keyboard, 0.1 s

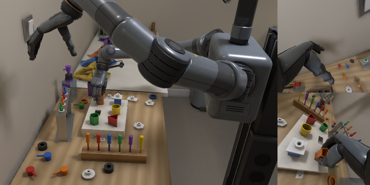R -156 680 1212, 0 100 0, -32 0 -95, 30, tips 17 22 123, 25 68 124, 6 68 125, -14 43 57. L -247 302 806, 0 100 0, 98 0 20, 96, tips 17 13 122, 29 -106 123, 6 -107 125, -18 -107 121. Base. Camera 764, 3 47 88, 100 -6 0

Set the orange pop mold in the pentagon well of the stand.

R> d1 f3 s1 x15
